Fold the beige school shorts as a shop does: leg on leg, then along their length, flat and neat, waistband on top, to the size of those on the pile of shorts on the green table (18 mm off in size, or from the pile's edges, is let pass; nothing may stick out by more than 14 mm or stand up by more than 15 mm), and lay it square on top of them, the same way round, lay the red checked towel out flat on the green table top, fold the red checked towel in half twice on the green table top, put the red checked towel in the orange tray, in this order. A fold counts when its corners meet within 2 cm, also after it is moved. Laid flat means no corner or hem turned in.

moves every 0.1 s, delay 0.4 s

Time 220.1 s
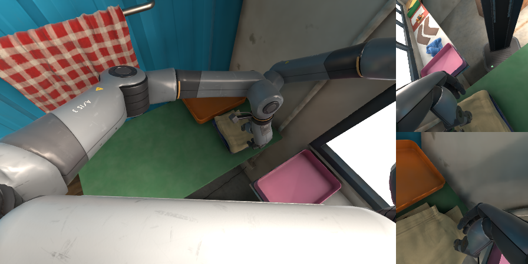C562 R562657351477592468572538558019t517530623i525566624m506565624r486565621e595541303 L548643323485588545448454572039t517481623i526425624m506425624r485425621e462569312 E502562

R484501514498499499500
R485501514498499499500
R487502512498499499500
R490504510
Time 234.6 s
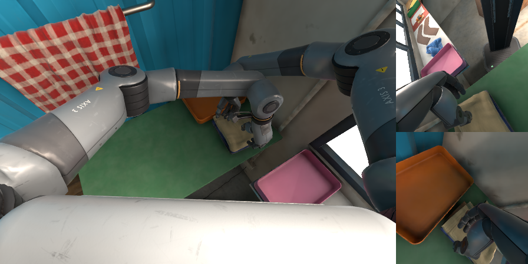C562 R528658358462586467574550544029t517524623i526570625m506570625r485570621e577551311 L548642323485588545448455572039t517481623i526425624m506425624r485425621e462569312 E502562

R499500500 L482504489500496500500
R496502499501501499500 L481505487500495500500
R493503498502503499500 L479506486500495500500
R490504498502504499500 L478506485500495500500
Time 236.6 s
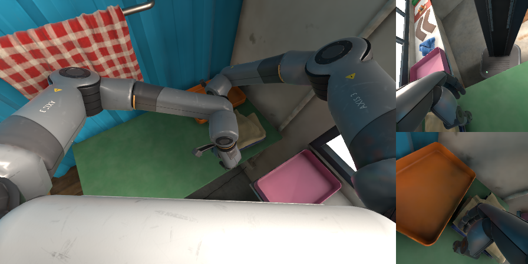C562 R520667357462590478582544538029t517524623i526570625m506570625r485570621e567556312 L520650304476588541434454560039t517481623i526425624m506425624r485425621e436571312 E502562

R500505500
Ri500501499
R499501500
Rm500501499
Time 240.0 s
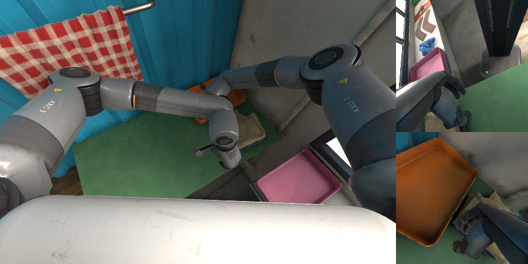C562 R519670357462590478582544538030t517524623i526570625m506570624r485571621e566559312 L520650304476588541434454560039t517481623i526425624m506425624r485425621e436571312 E502562

R511493503497496501500
R513493504497496502500
R515493505496496502500
R518494505496496501500
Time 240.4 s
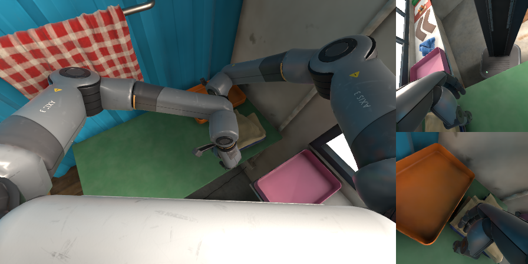C562 R521665358462589476581545538030t517524623i526570625m506570624r485571621e569555313 L520650304476588541434454560039t517481623i526425624m506425624r485425621e436571313 E502562

R521495505496495501500
R521497506496495502500
R522498507496495502500
R523499506496495501500
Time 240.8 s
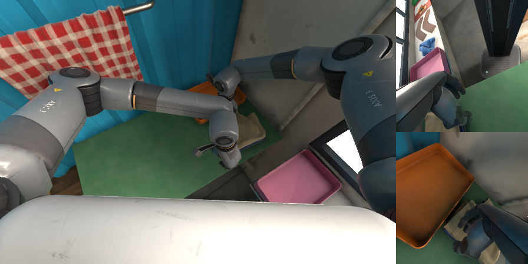C562 R527662359462587469578548541030t517524623i526570625m506570624r485571621e573554312 L520650304476588541434454560039t517481623i526425624m506425624r485425621e436571312 E502562

R523500506497496501500
R520500505497497501500
R518501504497497501500
R513501504
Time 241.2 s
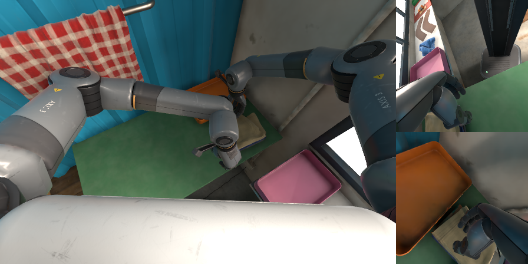C562 R537660361462584461573553543030t517524623i526570625m506570624r485571621e578555310 L520650304476588541434454560039t517481623i526425624m506425624r485425621e436571312 E502562

hold
R501500500500500500500
hold
hold
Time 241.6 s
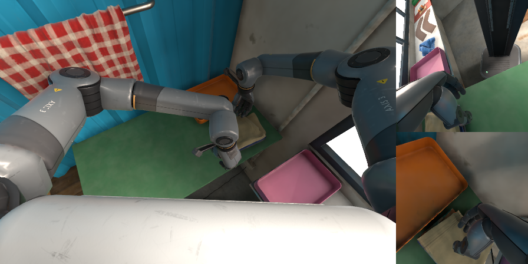C562 R545661363463582456570556545030t517524623i526570625m506570624r485571621e581557309 L520650304476588541434454560039t517481623i526425624m506425624r485425621e436571312 E502562

R500500500502500497500t500504500i500495500m500496500r500495500
R500501501504500494500
R501501501505500491500t500504500m500496500e490489505
R501501501506500490500t500507499i500496499m500499500r500498500
R501501501507499489500t500500501i500499500m500499500
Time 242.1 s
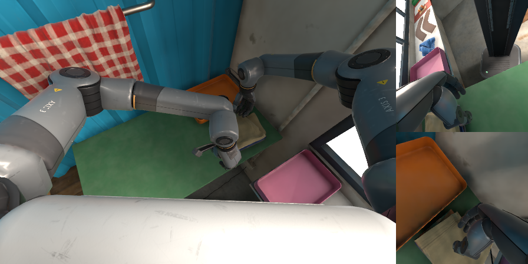C562 R546661364464582456570555545029t517524623i526570625m506570624r485571621e582558308 L520650304476588541434454560039t517481623i526425624m506425624r485425621e436571312 E502562

R501502501507499487500t500504499i500497499m500499500
R501502502507500487500t501511497i499493498m500496499
R501502501508500486500t500499500i500501500m500500501
R501502501508500486500
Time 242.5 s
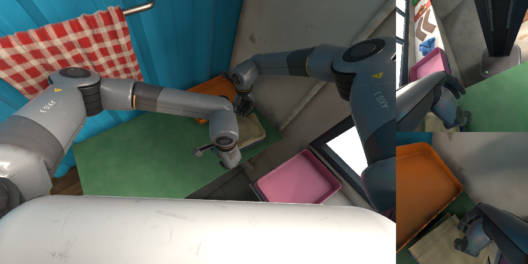C562 R547662364475590463577541549018t517530623i525564624m506566624r486566621e578554310 L520650304476588541434454560039t517481623i526425624m506425624r485425621e436571312 E502562

R501503501508500486500m500502501
R502503502509500486500
R502503502509499486500e481509501
R501502501508499486500
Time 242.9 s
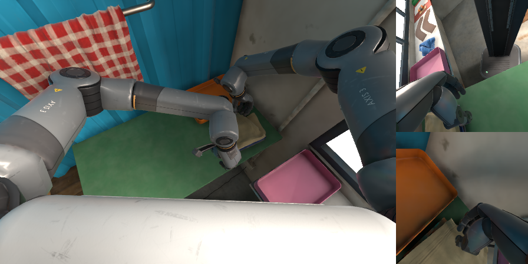C562 R548663365494596474583519553012t517534622i525562624m506564624r486565621e570551312 L520650304476588541434454560039t517481623i526425624m506425624r485425621e436571312 E502562

R501503501507500487500e482515499
R500503501507500488500e487516497
R500503500506500490500
R501502501505500491500
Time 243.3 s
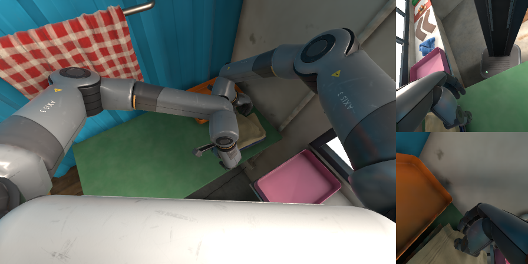C562 R550664366515598486584495554019t517529623i525565624m506565625r486565621e561553314 L520650304476588541434454560039t517481623i526425624m506425624r485425621e436571312 E502562

R501502501505500492500e491512496 L500500499
R500504500
R500506499
R500507500e500510498
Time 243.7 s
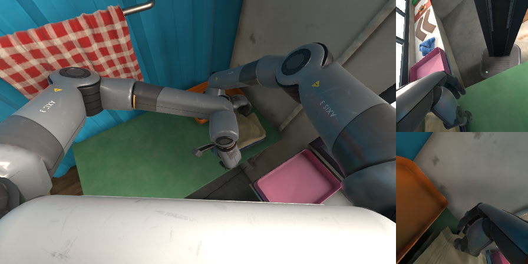C562 R550665367531595495582475552019t517529623i525565624m506565625r486565621e555559313 L520650304476588541434454560039t517481623i526425624m506425624r485425621e436571312 E502562

R500508500e502511497
R500508500e501511497
R499508500e500510497
R499507499
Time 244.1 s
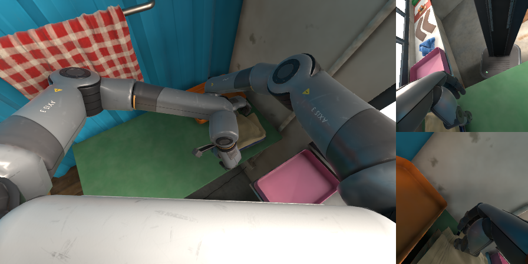C562 R551667368537593499580469551019t517529623i525565624m506565625r486565621e552563312 L520650304476588541434454560039t517481623i526425624m506425624r485425621e436571312 E502562

R500506500
hold
R500501501t500499500
R499500502
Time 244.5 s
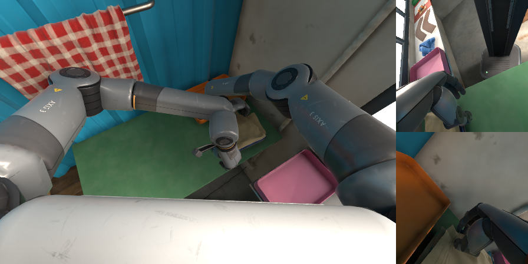C562 R551671368537593498580469551019t517529623i525565624m506565625r486565621e552568310 L520650304476588541434454560039t517481623i526425624m506425624r485425621e436571312 E502562

R499500502
R498500502
R498500503
R499500503
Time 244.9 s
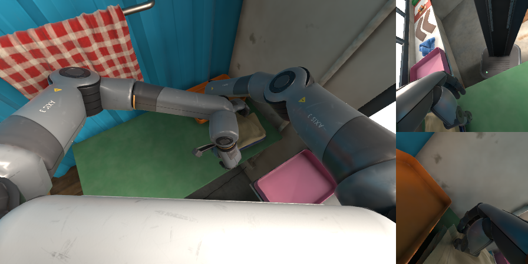C562 R551672368537593498580469551020t517529623i525565624m506565625r486565621e551570310 L520650304476588541434454560039t517481623i526425624m506425624r485425621e436571313 E502562

R499500502
R499500502t500499501
R499500502
R499500502
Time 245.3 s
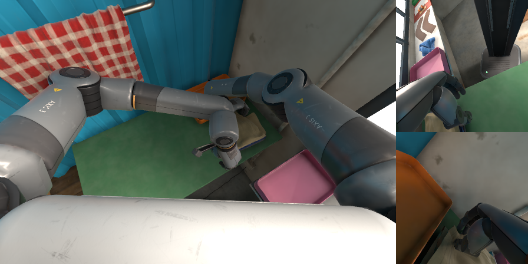C562 R550672369537593498580469551020t517529623i525565624m506565625r486565621e550570309 L520650304476588541434454560039t517481623i526425624m506425624r485425621e436571313 E502562

Rt501500500
hold
hold
R499496500501500498500
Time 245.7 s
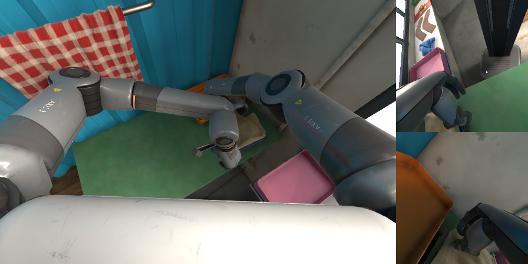C562 R550672370537593498580469551020t516528624i525565624m506565625r486565621e550571309 L520650304476588541434454560039t517481623i526425624m506425624r485425621e436571312 E502562

R498491499502500496500
R497489498503499496500
R497490498503500496500
R496495498e501501498
R495500498e500506498
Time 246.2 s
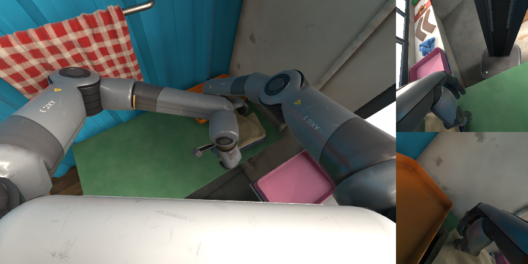C562 R549671370538592499580467551020t517528624i525565624m506565625r486565621e549571309 L520650304476588541434454560039t517481623i526425624m506425624r485425621e436571312 E502562

R496502498500500500500e499504498
R495502498
R496504499
R498505500
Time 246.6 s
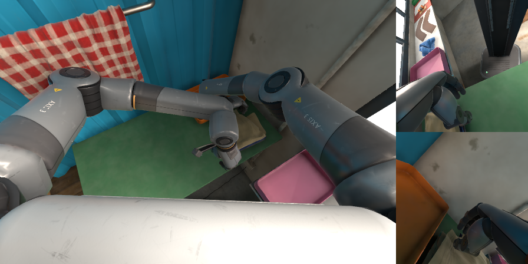C562 R548668369542591502578463550020t517528624i525565624m506565625r486565621e549570309 L520650304476588541434454560039t517481623i526425624m506425624r485425621e436571312 E502562

R500505500
R500506500
R501506500
R501505500
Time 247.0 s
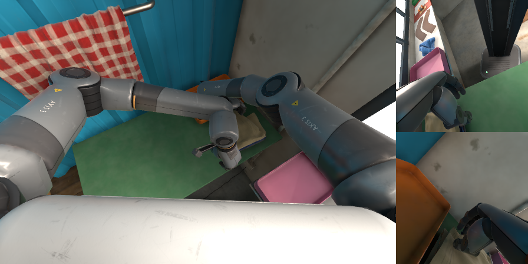C562 R546669369542591502578463550020t517528624i525565624m506565625r486565621e547572308 L520650304476588541434454560039t517481623i526425624m506425624r485425621e436571312 E502562

hold
R501501500t499500500
R502500501
R503500502
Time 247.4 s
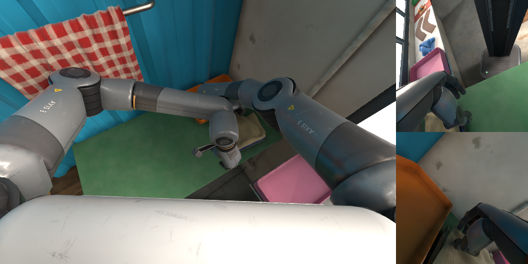C562 R546672369542591502578462550020t517528624i525565624m506565625r486565621e546574307 L520650304476588541434454560039t517481623i526425624m506425624r485425621e436571312 E502562

R503500502t500500499
R503500501
R503500501
R504500502
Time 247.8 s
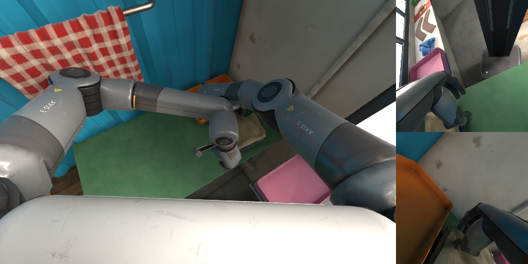C562 R547672369542591502578463550020t516528624i525565624m506565625r486565621e546575307 L520650304476588541434454560039t517481623i526425624m506425624r485425621e436571312 E502562

R504500502t501502500m500498499r500496500
R503500501t501506499i500498500m500497499r500495500
R502500501t501511498i500495499m500496499
R502500501
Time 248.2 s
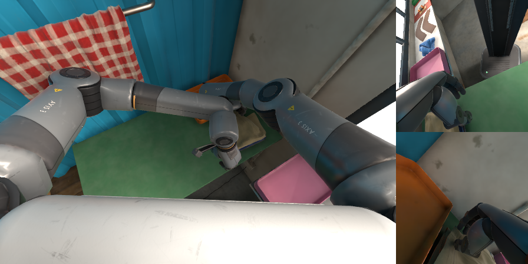C562 R548672370542591502578463550021t516528623i525565624m506565625r486565621e546575307 L520650304476588541434454560039t517481623i526425624m506425624r485425621e436571312 E502562

Rt501504499r500498500
Rt500499500m500499500r500497500
Rt500497501i500501500
Rt500496502i500502501
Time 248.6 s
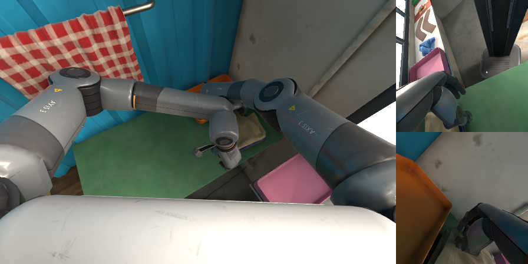C562 R549672370542591502578462550010t517535622i525562624m506562624r486561621e547575307 L520650304476588541434454560039t517481623i526425624m506425624r485425621e436571312 E502562

Rt500496501
hold
Rr500499500
Rt499494501i500503500m500504501r499508500
R500499500t499493502
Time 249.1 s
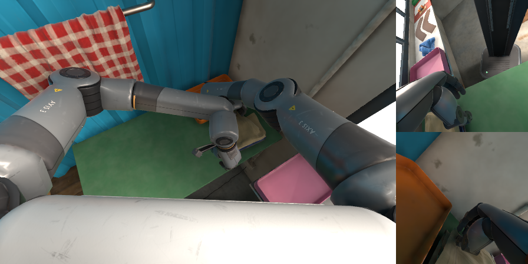C562 R550672370542591502578462550010t517535623i525562624m506561624r486558621e547575307 L520650304476588541434454560039t517481623i526425624m506425624r485425621e436571312 E502562

R500497500
R500495500t500495501m500502500
R500494499
R500493499t500499500
R500493500t500502499
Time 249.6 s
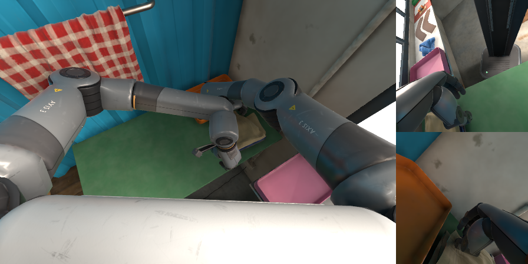C562 R550672370542591502578462550019t517529624i525565624m506564625r486564621e547574307 L520650304476588541434454560039t517481623i526425624m506425624r485425621e436571312 E502562

R500495500
R500498500
Rt500501500
hold
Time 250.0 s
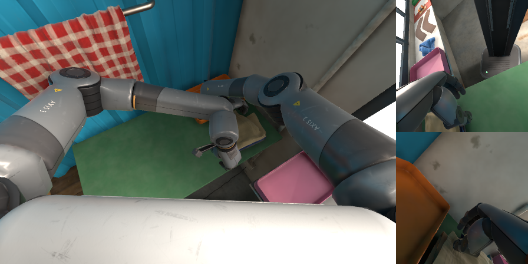C562 R549669370542591502578462550023t517526624i525565624m506565625r486565621e549572308 L520650304476588541434454560039t517481623i526425624m506425624r485425621e436571312 E502562

hold
R501494499499501504500
R501487499499503508500
R502481499499504510500
R501480497498504512500
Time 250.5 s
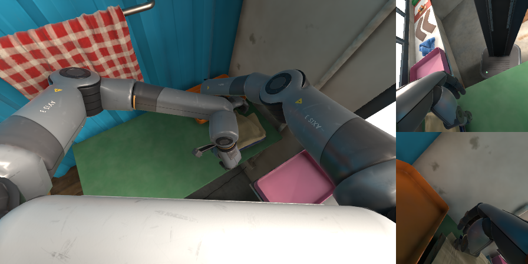C562 R550668370542591502578462550020t517528623i525565624m506565625r486566621e549571309 L520650304476588541434454560039t517481623i526425624m506425624r485425621e436571312 E502562

R501478496498505513500
R500477495498506514500
R499478493498506515500
R498480490497505516500
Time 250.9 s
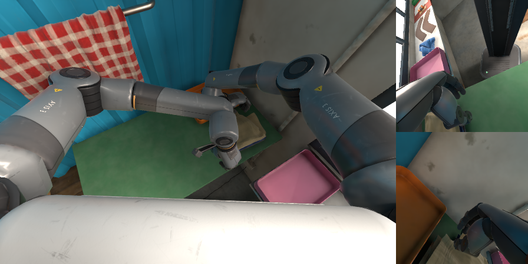C562 R549662370531595499584473547020t517529623i525565624m506565625r486566621e556564312 L520650304476588541434454560039t517481623i526425624m506425624r485425621e436571312 E502562

R497481489497505516500
R497483488498506515500
R497485487498506514500
R497487487498505513500
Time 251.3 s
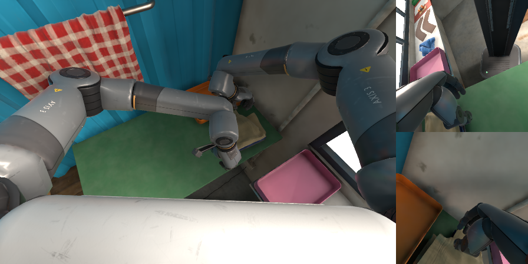C562 R548653367509599495591494540020t517529623i525565624m506565625r486566621e570552313 L520650304476588541434454560039t517481623i526425624m506425624r485425621e436571312 E502562

R496490488498504511500
R497493489498503508500
R498496494499501505500
hold
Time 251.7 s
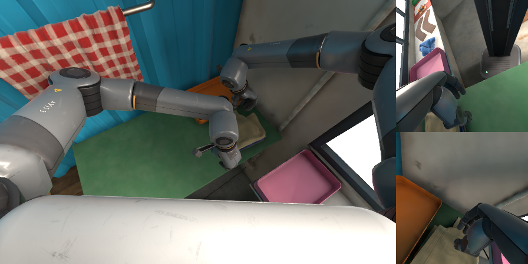C562 R546645362486599493593516533020t517529623i525565624m506565625r486566621e583545309 L520650304476588541434454560039t517481623i526425624m506425624r485425621e436571312 E502562

hold
B500500501
B496500508
B490500520
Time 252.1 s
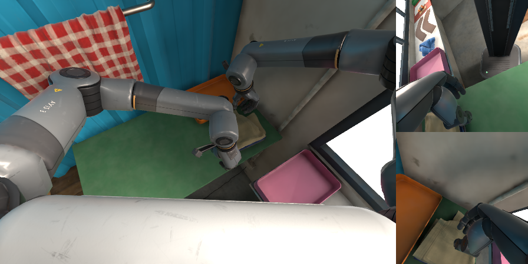C562 R544642358475597492592526530020t517529623i525565624m506565625r486566621e590543306 L520650304476588541434454560039t517481623i526425624m506425624r485425621e436571312 E502562

R499499498 L499499499 B482499535
B476499548
B470498557
R498498498 L498499498 B466498564
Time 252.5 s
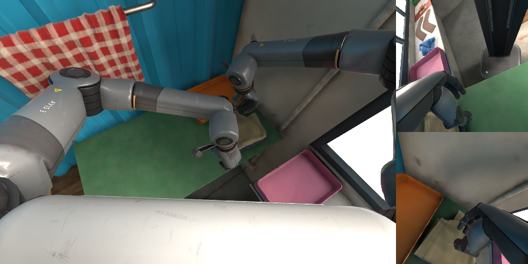C563 R544643358475597492592526530020t517529623i525565624m506565625r486566621e590543305 L520650304476588541434454560039t517481623i526425624m506425624r485425621e436571313 E502562

R499499499 B463498570
B462497571
B463497571
R500500500 B465498567
